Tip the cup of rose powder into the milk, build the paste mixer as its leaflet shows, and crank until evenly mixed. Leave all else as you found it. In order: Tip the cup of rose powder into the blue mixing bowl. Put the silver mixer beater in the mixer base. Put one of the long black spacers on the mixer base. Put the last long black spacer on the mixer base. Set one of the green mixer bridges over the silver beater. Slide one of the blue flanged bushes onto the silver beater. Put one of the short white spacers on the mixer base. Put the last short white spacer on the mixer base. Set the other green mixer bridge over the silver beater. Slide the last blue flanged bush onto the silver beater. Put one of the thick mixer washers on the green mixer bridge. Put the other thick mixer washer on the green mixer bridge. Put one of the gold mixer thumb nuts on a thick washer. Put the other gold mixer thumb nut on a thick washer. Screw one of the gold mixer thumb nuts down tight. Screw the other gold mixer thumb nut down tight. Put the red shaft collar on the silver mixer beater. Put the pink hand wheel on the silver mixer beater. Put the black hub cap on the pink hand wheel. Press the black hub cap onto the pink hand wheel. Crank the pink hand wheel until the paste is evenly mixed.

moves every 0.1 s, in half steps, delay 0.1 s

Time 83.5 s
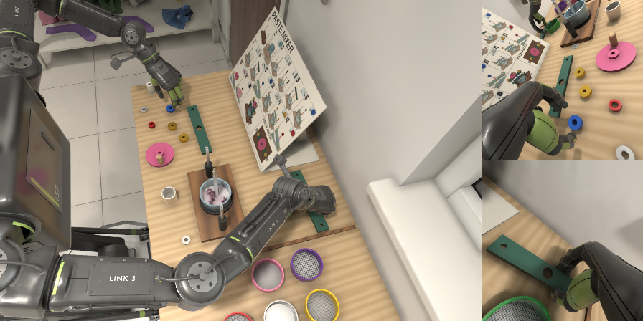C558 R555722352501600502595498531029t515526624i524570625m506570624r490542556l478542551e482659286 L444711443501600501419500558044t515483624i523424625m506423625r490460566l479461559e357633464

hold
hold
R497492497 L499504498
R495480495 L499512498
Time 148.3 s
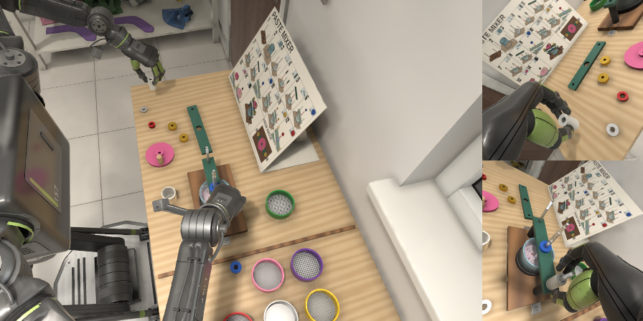C558 R491694336501600506537494593032t515523624i524570625m506570625r490542560l479539555e470645235 L431699453504600501402504519015t515470624i524440625m506440625r489457556l478459552e335625454

R501452498 L542428435500516500500
R501436496t500497500i500503500m500503500r500500502l500500502 L543432433498516499500
R505438483499508502500r500500502 L544436427498516499500
R509452467499516502500t500498500i500502500m500502500r500500502l500500502 L547442426500516500500
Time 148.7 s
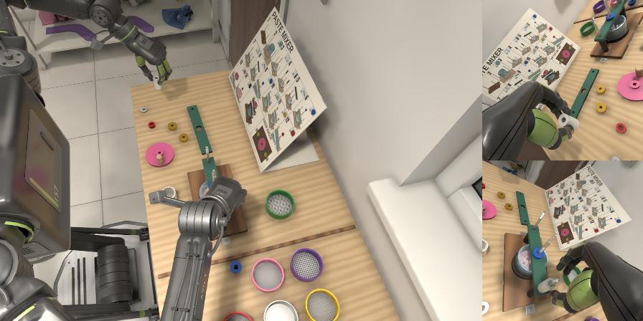C558 R492683335501600506538494592036t515521624i524572625m506572625r490542562l478539557e470641235 L441683439504600500405504530015t515470624i524440625m506440625r489457556l478459552e341627457

R516476448499524502500r500500502 L550450422500514500500
R521498437498530501500 L551458418500514500500t500492498l500500499
R519524437498532501500r500499501l501500501 L554468415500516500500
R517544444498534501500 L554478413498516499500
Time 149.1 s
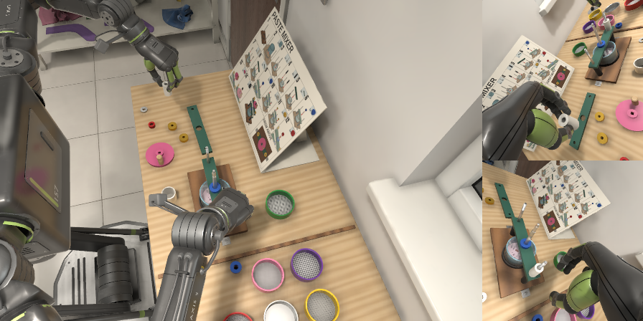C558 R496681322501600504558496582038t515520624i524573625m506573625r490542565l478539559e463639226 L453673419504600500410504543015t515470624i524440625m506440625r489457556l478459551e364633465

R514560456498536501500r500499501 L557486412498514499500
R509568465496536501500r500499501 L557494412501514498500
R508574471496536501500e495520497 L556498414501516498500e621514489
R507574473498536501500 L554498413500516500500
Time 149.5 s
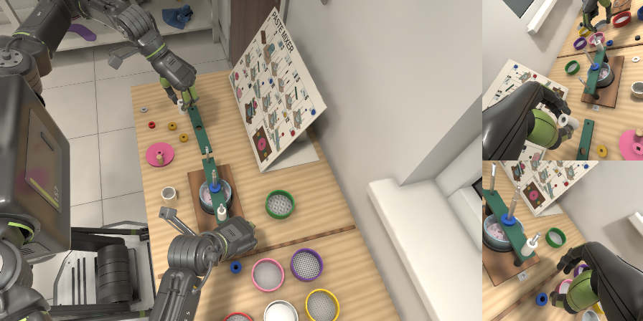C558 R498696314501600501578499563038t515520624i524573625m506573625r490540566l479539559e460643223 L466671400504600499415504553015t515470624i524440625m506440625r489457556l478459551e391638466

R505570474498534501500 L554496413500514500500
R504562478498530501500 L551500416500514500500
R502544486498522499500 L541504430499512498500
R500526492498512499500 L530506448499508498500
